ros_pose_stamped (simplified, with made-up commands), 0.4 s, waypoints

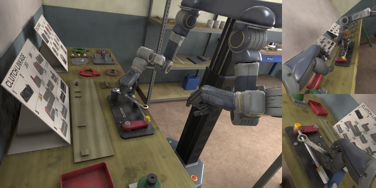R 474 21 59, 4 7 -100, 86 51 8, 6, tips 18 31 107, 19 60 108, 6 45 63, -10 43 56, -22 41 51. L 352 330 209, 26 -39 -88, -50 73 -47, 13, tips 15 -27 124, 16 -66 125, 6 -43 74, -10 -40 66, -21 -39 60. Base. Camera 741 694 527, -38 -77 -51, -92 36 15
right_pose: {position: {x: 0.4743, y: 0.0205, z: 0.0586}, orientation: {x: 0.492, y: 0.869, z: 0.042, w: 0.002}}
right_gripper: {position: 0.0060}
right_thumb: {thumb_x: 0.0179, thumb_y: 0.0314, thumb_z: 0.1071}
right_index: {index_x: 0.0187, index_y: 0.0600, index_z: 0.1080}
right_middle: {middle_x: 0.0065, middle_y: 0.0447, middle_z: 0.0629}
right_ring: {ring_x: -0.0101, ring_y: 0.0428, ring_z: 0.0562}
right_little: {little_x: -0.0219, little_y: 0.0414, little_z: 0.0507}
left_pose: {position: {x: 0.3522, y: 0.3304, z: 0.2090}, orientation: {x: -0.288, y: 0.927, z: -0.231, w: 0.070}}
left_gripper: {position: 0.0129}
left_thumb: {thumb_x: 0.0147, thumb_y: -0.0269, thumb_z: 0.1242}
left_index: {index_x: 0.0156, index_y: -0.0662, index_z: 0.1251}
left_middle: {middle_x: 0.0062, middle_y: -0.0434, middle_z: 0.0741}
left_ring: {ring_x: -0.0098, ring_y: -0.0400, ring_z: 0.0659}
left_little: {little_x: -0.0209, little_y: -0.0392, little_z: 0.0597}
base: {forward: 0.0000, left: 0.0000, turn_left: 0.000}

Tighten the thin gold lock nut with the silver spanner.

right_pose: {position: {x: 0.4799, y: 0.0235, z: 0.0589}, orientation: {x: 0.521, y: 0.853, z: 0.041, w: 0.003}}
right_gripper: {position: 0.0000}
right_thumb: {thumb_x: 0.0175, thumb_y: 0.0361, thumb_z: 0.1050}
right_index: {index_x: 0.0199, index_y: 0.0527, index_z: 0.1036}
right_middle: {middle_x: 0.0065, middle_y: 0.0442, middle_z: 0.0631}
right_ring: {ring_x: -0.0106, ring_y: 0.0423, ring_z: 0.0558}
right_little: {little_x: -0.0215, little_y: 0.0415, little_z: 0.0506}
left_pose: {position: {x: 0.3523, y: 0.3306, z: 0.2089}, orientation: {x: -0.288, y: 0.927, z: -0.231, w: 0.070}}
left_gripper: {position: 0.0127}
left_thumb: {thumb_x: 0.0148, thumb_y: -0.0268, thumb_z: 0.1242}
left_index: {index_x: 0.0154, index_y: -0.0665, index_z: 0.1252}
left_middle: {middle_x: 0.0057, middle_y: -0.0436, middle_z: 0.0743}
left_ring: {ring_x: -0.0098, ring_y: -0.0400, ring_z: 0.0655}
left_little: {little_x: -0.0214, little_y: -0.0393, little_z: 0.0589}
